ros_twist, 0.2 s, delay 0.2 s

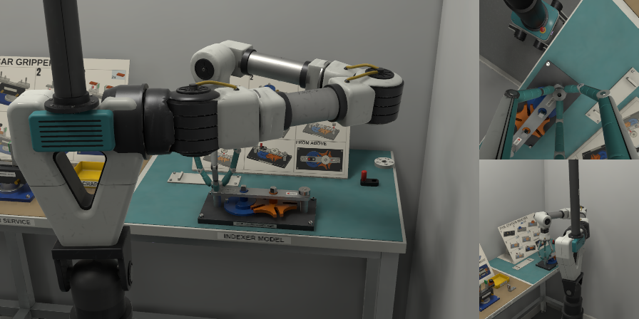R 323 -230 76, 0 0 -100, 100 -2 0, 23, tips 0 -17 200, 16 9 200, -15 10 200. Base. Camera -999 -286 766, 90 0 -43, -1 -100 -2

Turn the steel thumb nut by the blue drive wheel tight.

twist: {linear: {x: -0.002, y: -0.002, z: 0.001}, angular: {x: 0.00, y: 0.01, z: -2.23}}
gripper: {position: 0.007}
thumb: {thumb_x: 0.000, thumb_y: 0.010, thumb_z: 0.003}
index: {index_x: 0.000, index_y: 0.000, index_z: 0.000}
middle: {middle_x: 0.000, middle_y: 0.000, middle_z: 0.000}
cmd_vel: {linear: {x: 0.000, y: 0.000}, angular: {z: 0.00}}
